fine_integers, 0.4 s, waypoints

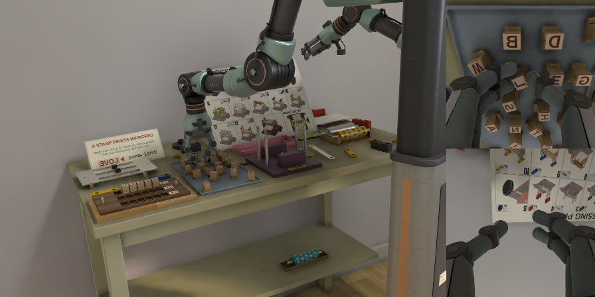R 454 -243 298, 82 -1 -58, 2 100 1, 29, tips 0 -24 146, 12 22 147, -12 22 147. L 485 259 33, 0 -1 -100, -35 -94 1, 11, tips 0 14 146, 12 -12 147, -12 -14 147. Base. Camera -606 1045 479, 74 -60 -30, -64 -76 -7
45435,-24260,29811,282,21869,20,2866,0,-2390,14554,1151,2186,14679,-1152,2186,14679,48505,25915,3343,30827,-5580,-38,1051,0,1445,14594,1152,-1233,14673,-1152,-1399,14709,0,0,0

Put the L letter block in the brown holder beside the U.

45433,-24276,29810,286,21868,25,2881,0,-2366,14579,1152,2222,14688,-1151,2222,14688,48444,26695,7237,31015,-5055,-27,0,0,719,14260,1151,-766,14433,-1151,-778,14440,0,3,0
